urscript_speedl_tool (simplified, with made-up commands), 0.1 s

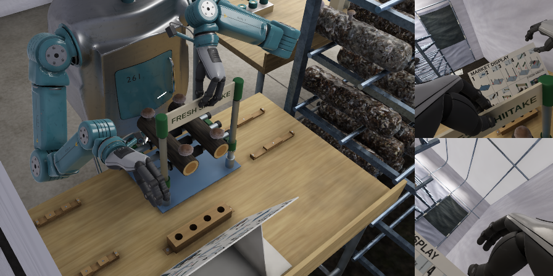R -80 731 552, 51 57 -64, 36 -82 -45, 35, tips 15 22 124, 24 72 125, 6 72 126. L 12 722 863, -25 93 -26, -64 4 76, 1, tips 15 -39 124, 24 -54 126, 6 -55 125. Base. Camera 1066, 2 70 71, 100 -3 0

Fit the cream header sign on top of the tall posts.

right: speedl(in_tool([0.000, 0.000, 0.000, 0.00, 0.00, 0.00]), a=5)
right: rq_move(161)
right: set_thumb([0.000, 0.000, 0.000])
right: set_index([0.000, 0.000, 0.000])
right: set_middle([0.000, 0.000, 0.000])
left: speedl(in_tool([-0.014, 0.000, 0.034, 0.00, 0.00, 0.00]), a=5)
left: rq_move(255)
left: set_thumb([0.000, 0.000, 0.000])
left: set_index([0.000, 0.000, 0.000])
left: set_middle([0.000, 0.000, 0.000])
set_base([0.000, 0.000, 0.00])
